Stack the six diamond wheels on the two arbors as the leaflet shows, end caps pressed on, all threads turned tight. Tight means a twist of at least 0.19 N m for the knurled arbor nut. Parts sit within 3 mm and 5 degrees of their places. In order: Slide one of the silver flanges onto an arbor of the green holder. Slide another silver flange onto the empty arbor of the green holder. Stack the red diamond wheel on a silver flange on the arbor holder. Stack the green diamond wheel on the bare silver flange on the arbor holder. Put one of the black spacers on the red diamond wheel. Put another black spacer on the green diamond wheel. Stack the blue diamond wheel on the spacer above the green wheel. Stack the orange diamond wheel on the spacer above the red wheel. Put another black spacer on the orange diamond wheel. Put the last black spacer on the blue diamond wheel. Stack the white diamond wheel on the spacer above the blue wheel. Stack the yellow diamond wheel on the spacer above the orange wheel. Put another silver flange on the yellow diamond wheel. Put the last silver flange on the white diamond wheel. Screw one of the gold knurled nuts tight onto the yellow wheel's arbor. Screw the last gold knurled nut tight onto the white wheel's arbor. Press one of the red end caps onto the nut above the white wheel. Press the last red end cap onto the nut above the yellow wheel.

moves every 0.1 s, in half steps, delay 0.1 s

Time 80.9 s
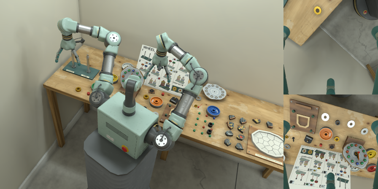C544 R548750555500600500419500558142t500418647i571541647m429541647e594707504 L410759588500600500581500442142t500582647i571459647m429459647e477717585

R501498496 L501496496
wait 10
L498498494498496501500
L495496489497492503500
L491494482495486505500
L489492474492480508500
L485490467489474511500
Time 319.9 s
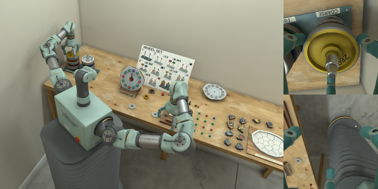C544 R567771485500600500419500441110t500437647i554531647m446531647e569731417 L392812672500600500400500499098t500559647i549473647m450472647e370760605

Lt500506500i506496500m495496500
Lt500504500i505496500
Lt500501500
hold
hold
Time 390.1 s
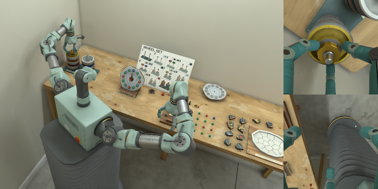C544 R567771485500600500419500441110t500437647i554531647m446531647e569731417 L392806671500600500589500453047t500531646i528485647m473484646e371754604

L499496498500344500500e505500502
L501498497500342500500
L498496496500342500500
L500496496500342500500
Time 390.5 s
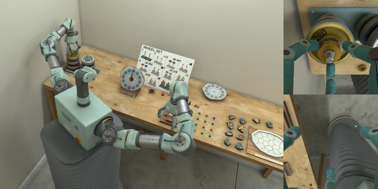C544 R567771485500600500419500441110t500437647i554531647m446531647e569731417 L392806671500600499596500528048t500531647i528485647m473484647e371754605

L498496496500342500500
L500496496501342502500
L501496497501342502500
L501496497501342502500
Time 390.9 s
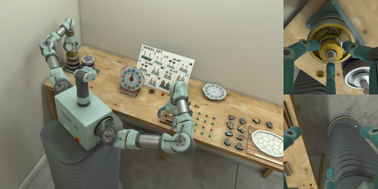C544 R567771485500600500419500441110t500437647i554531647m446531647e569731417 L392806671500600500539500592048t500531647i528485647m473484647e371756605

L501496497500340500500
L498496496500340500500
L498496496500342500500
L498496496500342500500
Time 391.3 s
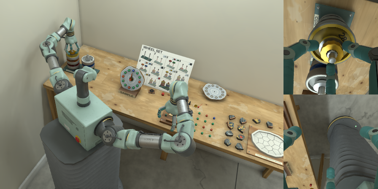C544 R567771485500600500419500441110t500437647i554531647m446531647e569731417 L392806671500600500453500588047t500531647i528485647m473484647e371757605

L500498496500342500500
L501498497501342502500e504502500
L501498497501342502500
L501496497500342500500
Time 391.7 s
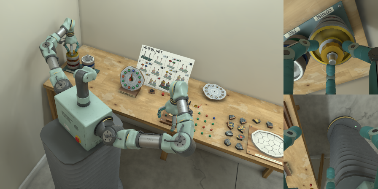C544 R567771485500600500419500441110t500437647i554531647m446531647e569731417 L392806671500600500402500520047t500531647i528485647m473484647e370758605

L500496496500342500500
L498496496500340500500
L498496496500340500500
L499496498500344500500t500496500i495502500m504503500
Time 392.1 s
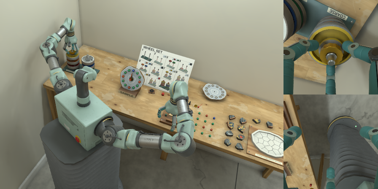C544 R567771485500600500419500441110t500437647i554531647m446531647e569731417 L392806671500600500423500436047t500531647i528485647m473484647e371759605

L501496497500360500500t500495500m505503500
L501496497500384500500t500495500i494503500m505503500
L500496496500422500500t500495500i495503500m501500500
Lt500498499i496502498m505503498
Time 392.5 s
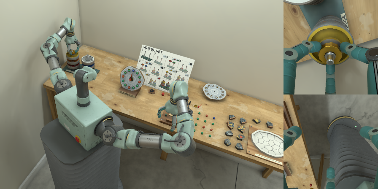C544 R567771485500600500419500441110t500437647i554531647m446531647e569731417 L392806671500600500488499401039t500526647i524487647m476485647e371760605

Lt500492497i488506495m512509495
Lt500488494i482510490m519513490
Lt500485494i479511489m522515489
Lt500484493i477512487m523516487
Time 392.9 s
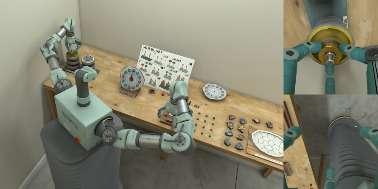C544 R567771485500600500419500441110t500437647i554531647m446531647e569731417 L392806671500600499499499400035t500524646i522488646m477485647e371761605

L500494496500524500500t500483492i475513486m525517485
L500494496500568500500
L500494496502610499500
L500494496502636499500
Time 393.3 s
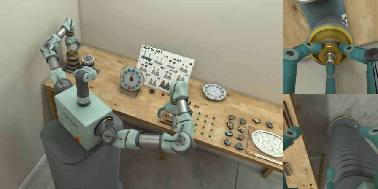C544 R567771485500600500419500441110t500437647i554531647m446531647e569731417 L392806671500600499480499402034t500524645i521487646m477486646e371760605

L500494496502644499500t500485494i480512489m523513488
L500494496500646500500t500486494m523512489
L500494496500646500500e504486500
L500494496500648500500
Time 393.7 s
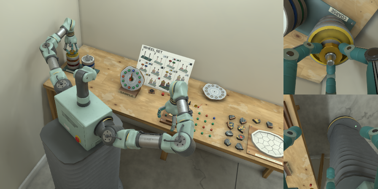C544 R566771485500600500419500441110t500437647i554531647m446531647e569731417 L392806671500600500416500446034t500524646i521487646m476487647e371760605

L502494495500648500500t500483492i479514488m526513486
L502494495500648500500t500482492i478514487m528513485
L502494495500648500500i478514487
L502494495500648500500
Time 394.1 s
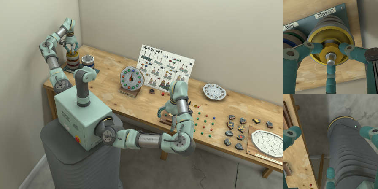C544 R566771485500600500419500441110t500437647i554531647m446531647e569731417 L392806672500600500403500525034t500524646i521488646m476487646e370758605

L504494494500648500500
L504494494499648498500
L504494494499648498500
L503494492499646498500m527511486
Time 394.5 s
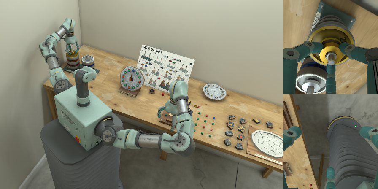C544 R566771485500600500419500441110t500437647i554531647m446531647e569731417 L392806672500600500453500588034t500525646i521489646m477487646e370757605

L503494492500646500500
L503494492500648500500
L503494492500648500500
L503494492500648500500
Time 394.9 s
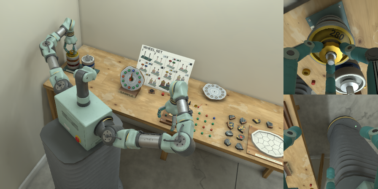C544 R567771485500600500419500441110t500437647i554531647m446531647e569731417 L392806672500600500532499595034t500525646i522490646m478487646e370757604

L503494492498648501500
L501494493498648501500t500481491m524512487e512482501
L501494493498648501500
L501494493500646500500i474511486m523514487
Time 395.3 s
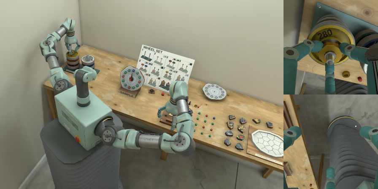C544 R567771485500600500419500441110t500437647i554531647m446531647e569731417 L392807672500600500592500540034t500525646i523490646m479486646e371755605

L501494493500646500500
L501494493500646500500
L501494493500638500500t500491496i486506494m513507494
L499494494500622500500t500501500i500501500m501500500
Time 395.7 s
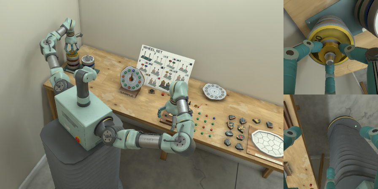C544 R567771485500600500419500441110t500437647i554531647m446531647e569731417 L392807672500600500592500461034t500524645i523489646m479486646e371754604

L499494494500592500500t500502500i502500500m499499500
L499494494500556500500t500503500i502500500m498499500
Lt500504500i503500499m498498499
Lt500503500m498498499
